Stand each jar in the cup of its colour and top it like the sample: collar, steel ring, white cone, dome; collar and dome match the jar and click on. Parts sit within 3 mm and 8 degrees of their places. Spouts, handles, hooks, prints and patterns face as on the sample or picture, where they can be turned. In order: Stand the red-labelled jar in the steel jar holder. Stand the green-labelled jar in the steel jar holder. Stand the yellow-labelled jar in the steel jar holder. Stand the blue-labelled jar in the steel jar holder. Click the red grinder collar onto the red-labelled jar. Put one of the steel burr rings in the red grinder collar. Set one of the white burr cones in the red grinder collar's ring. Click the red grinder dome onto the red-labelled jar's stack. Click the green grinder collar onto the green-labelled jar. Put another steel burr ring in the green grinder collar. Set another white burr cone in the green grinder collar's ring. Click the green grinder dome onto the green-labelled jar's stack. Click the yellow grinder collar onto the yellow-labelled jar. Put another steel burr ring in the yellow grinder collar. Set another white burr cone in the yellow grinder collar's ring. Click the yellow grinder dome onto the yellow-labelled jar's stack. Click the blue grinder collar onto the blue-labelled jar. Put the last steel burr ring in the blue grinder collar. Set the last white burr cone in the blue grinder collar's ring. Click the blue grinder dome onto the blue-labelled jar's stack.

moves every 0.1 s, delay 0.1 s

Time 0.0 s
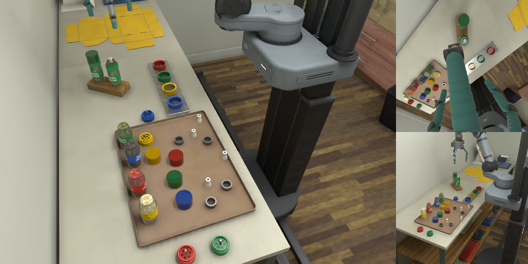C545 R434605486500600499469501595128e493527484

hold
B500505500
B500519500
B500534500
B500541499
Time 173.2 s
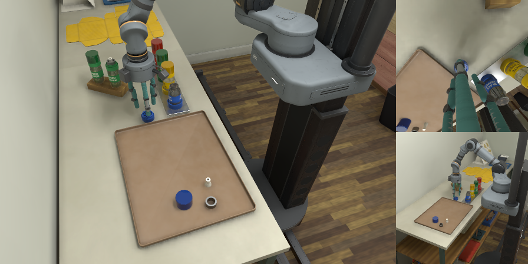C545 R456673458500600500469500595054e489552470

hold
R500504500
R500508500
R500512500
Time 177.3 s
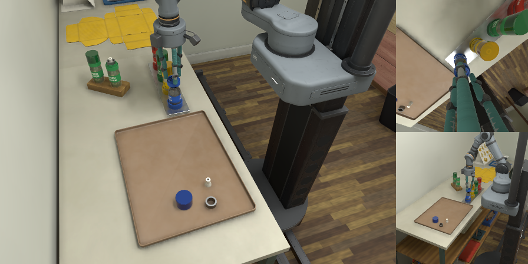C545 R481653475500600500469500595038e513531485

R500508501
R500509501
R499508500
R500507500e498506500
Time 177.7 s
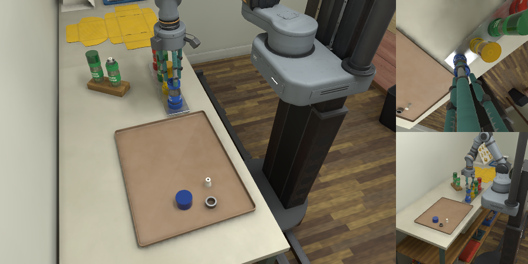C545 R481657475500600500469500595038e511533484

R500507500
R500508500
R500509500
R500511500
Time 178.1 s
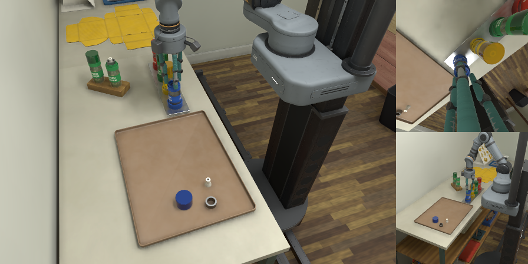C545 R481659475500600500469500595038e510534484

R500514500
R500515500
hold
R500507500
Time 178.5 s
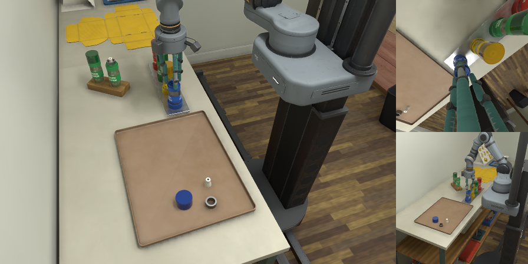C545 R481659475499600501469499595038e510534484

R500498500
R500495500
R500493500
R501495500
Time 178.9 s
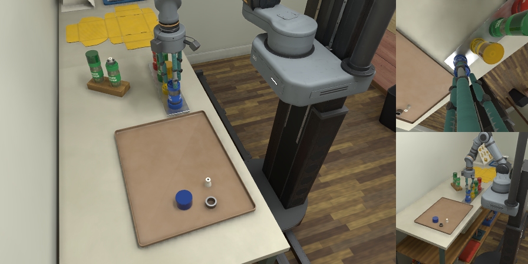C545 R481658475500600500469500595038e511534484

hold
hold
R500502500
R500505500
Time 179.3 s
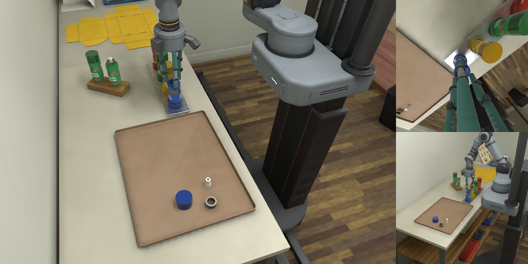C545 R481657475500600500469500595038e511533484

R500506500
R500504500
R500502500
hold
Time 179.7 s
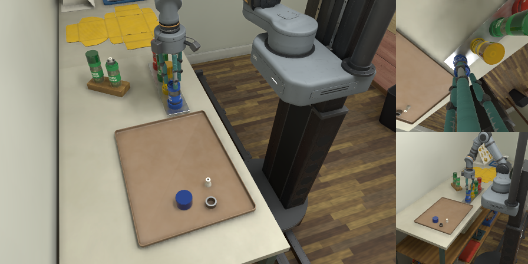C545 R481659475500600500469500595038e510534484

hold
R500502500500500499510
R500502500500500500509
R500501500500500500500
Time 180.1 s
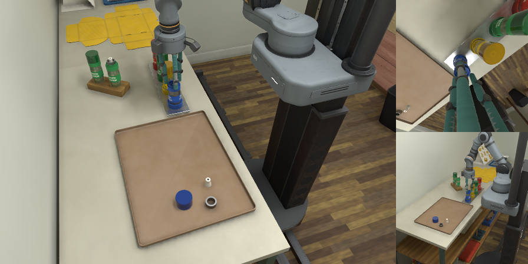C545 R481659475500600500469500595043e510534484

hold
R500494500
R500484500
R502476491
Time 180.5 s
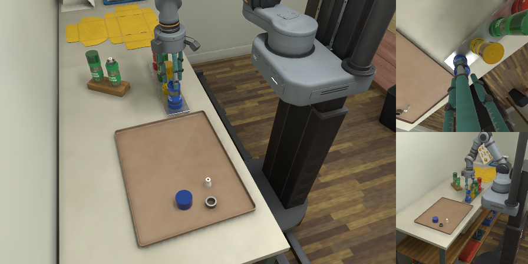C545 R481656475500600500469500595047e512532485

R507475476
R511484461
R514495451
R514504448
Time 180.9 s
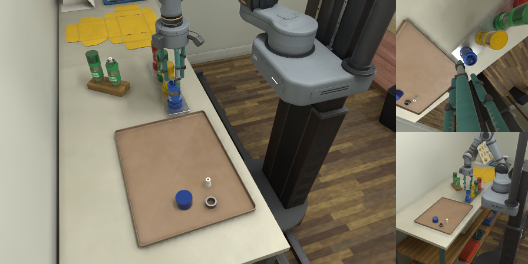C545 R485649460500600500469499595047e517528477

R514508448
R515511447e498510466
R515512447e499511465
R515513448
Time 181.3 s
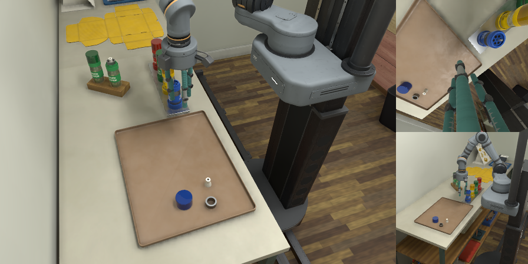C545 R491652440500600501469499595047e516530466

R514513448
R514513448
R515513448
R515514448
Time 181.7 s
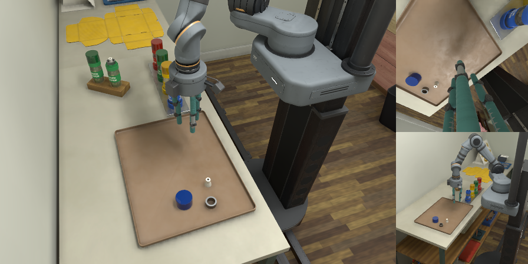C545 R497658418500600501469499595047e516535449

R514514448
R514514449
R514514449
R514515450
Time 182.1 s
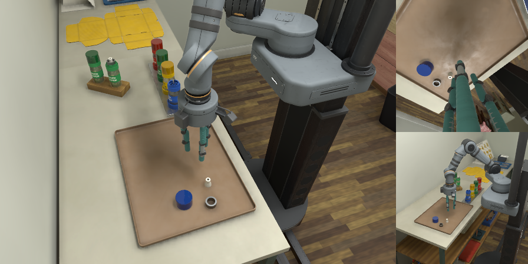C545 R504664396501600501469499595047e517543430

R514517450
R513519452499500501500
R511519457
R509518466
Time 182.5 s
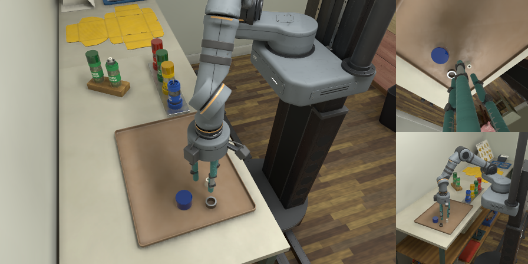C545 R510672375500600501469499595047e519552413

R505516479e503518487
R502511491
R500505498
hold
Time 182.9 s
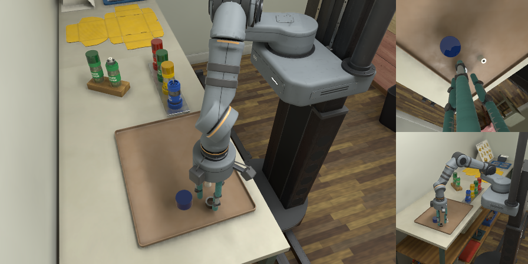C545 R512678367500600501469499595047e521560405

hold
hold
hold
R500503501500500500497
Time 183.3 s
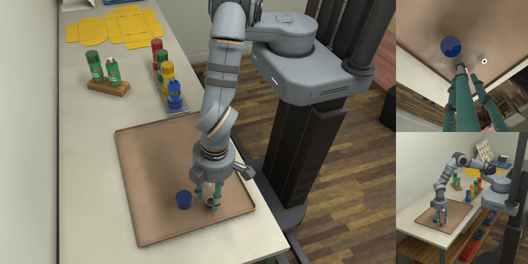C545 R512678367500600500469500595047e521560405

R500507500
R500510500
R500509499
R500505500
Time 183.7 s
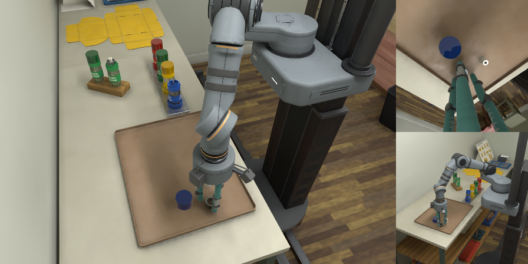C545 R512681367500600501469499595044e521562404

hold
hold
hold
R500500500500500500460
R500500500500500500460
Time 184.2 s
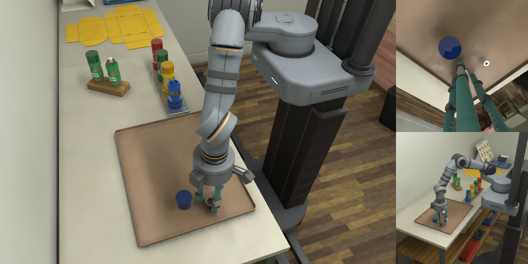C545 R512682367500600500469500595045e521563404

R500500500500500500460
R500500500500500500460
hold
hold
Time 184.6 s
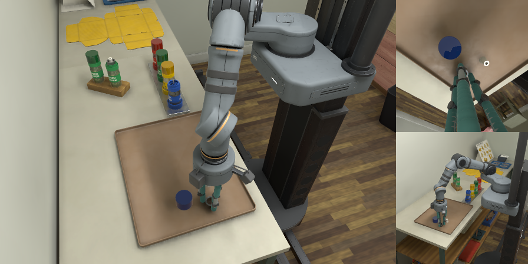C545 R512682367500600500469500595031e521563404

R500499500
R500492500
R499484502
R496478514
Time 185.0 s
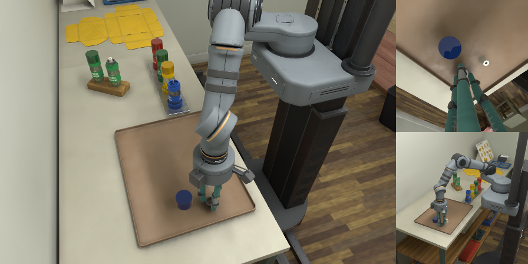C545 R512679367500600500469500595030e521560405

R492476528
R489477541
R487479548
R486482550
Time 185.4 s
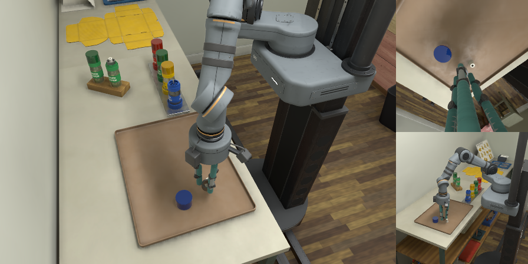C545 R509671377499600500469500595030e520552415

R486483551
R486485551
R485486552
R486486551
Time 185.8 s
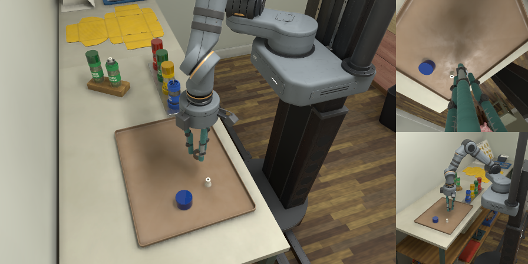C545 R503663399499600499469500595030e517542432

R485486551
R485486551
R486487552
R486487552e501490541
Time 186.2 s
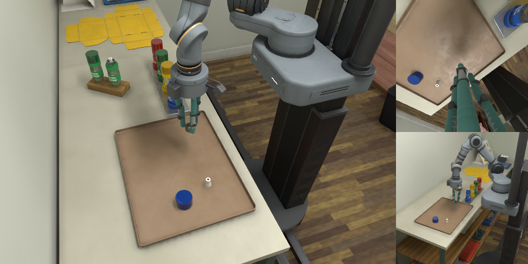C545 R496657421499600499469500595030e516535449

R485487552
R486487552
R485488551
R485489552
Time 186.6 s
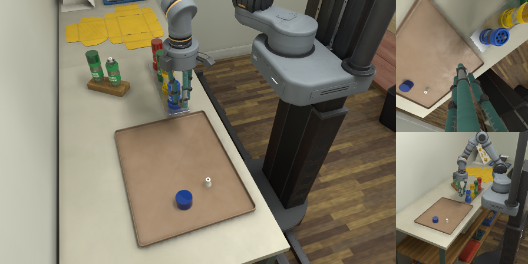C545 R489651447499600499469500595030e517529471

R485490552
R486493549
R487497543501500500500
R491503530
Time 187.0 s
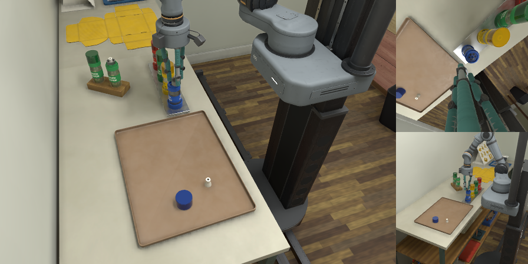C545 R483647468500600499469500595030e518528484

R495507517
R498506507
hold
R500500500500500500500
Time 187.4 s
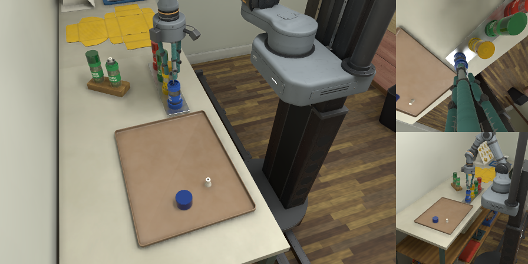C545 R481649475500600500469500595030e516529486

hold
hold
R500504499
R500508499
